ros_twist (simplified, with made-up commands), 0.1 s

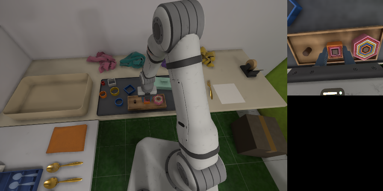R 435 221 843, 0 0 -100, 26 -97 0, 38. Camera -7 162 1559, 55 10 -83, 18 -98 0

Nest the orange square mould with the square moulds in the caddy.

twist: {linear: {x: 0.002, y: 0.001, z: 0.013}, angular: {x: 0.00, y: 0.00, z: 0.00}}
gripper: {position: 0.048}
